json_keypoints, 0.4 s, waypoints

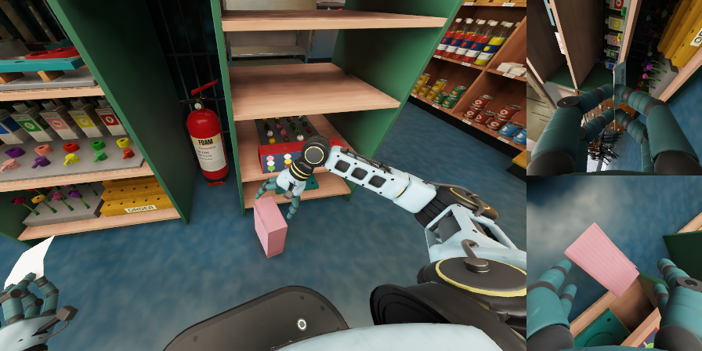R 440 -182 280, 8 43 -90, 63 68 38, 106, tips 18 -61 131, 19 61 131, -19 61 131, -19 -61 131. L 395 423 318, 95 27 17, 22 -15 -96, 0, tips 19 5 131, 19 -6 130, -19 -5 130, -19 7 130. Base. Head -20 45. Camera 128 -27 751, 66 -24 -71, -34 -94 0
{"right": {"points": [430.5, -233.0, 388.1, 400.4, -224.3, 256.2, 479.9, -139.1, 303.8], "thumb": [18.5, -61.1, 131.1], "index": [18.6, 61.0, 131.3], "middle": [-18.6, 61.0, 131.3], "ring": [-18.6, -60.7, 131.1]}, "left": {"points": [280.8, 390.6, 297.0, 396.7, 421.3, 308.0, 392.3, 424.3, 327.3], "thumb": [18.5, 5.3, 130.6], "index": [18.6, -6.2, 130.1], "middle": [-18.6, -4.9, 130.2], "ring": [-18.6, 6.6, 129.9]}, "base": [0.0, 0.0, 0.000], "head": [-0.343, 0.786]}

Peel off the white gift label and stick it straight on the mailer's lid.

{"right": {"points": [436.9, -203.9, 386.5, 416.4, -231.9, 255.4, 464.9, -119.2, 284.4], "thumb": [18.5, -61.3, 130.7], "index": [18.6, 61.1, 131.3], "middle": [-18.6, 61.1, 131.2], "ring": [-18.6, -60.8, 131.0]}, "left": {"points": [280.7, 390.8, 296.9, 396.6, 421.3, 307.9, 392.3, 424.4, 327.2], "thumb": [18.5, -2.8, 126.5], "index": [18.6, 8.1, 122.7], "middle": [-18.6, 8.5, 122.4], "ring": [-18.6, -7.1, 122.2]}, "base": [0.2, 0.0, 0.000]}
